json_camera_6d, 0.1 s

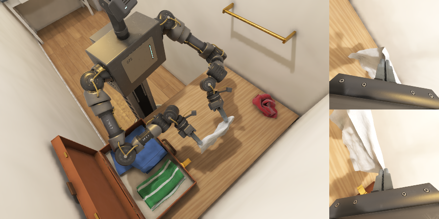R 179 168 915, 70 70 15, 18 3 -98, 2. L 328 50 954, 49 86 9, -37 30 -88, 2. Base. Camera 1927, -14 -48 -87
{"right": {"position": [0.179, 0.168, 0.915], "rotation": [0.694, -0.712, 0.104, 0.178, 0.030, -0.984], "gripper": 0.002}, "left": {"position": [0.328, 0.050, 0.954], "rotation": [0.787, -0.399, -0.472, -0.371, 0.305, -0.877], "gripper": 0.002}, "base": [0.000, 0.000, 0.000]}

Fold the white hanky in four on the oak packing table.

{"right": {"position": [0.179, 0.167, 0.915], "rotation": [0.694, -0.713, 0.104, 0.177, 0.030, -0.984], "gripper": 0.001}, "left": {"position": [0.328, 0.050, 0.954], "rotation": [0.786, -0.398, -0.473, -0.372, 0.306, -0.876], "gripper": 0.000}, "base": [0.000, 0.000, 0.000]}
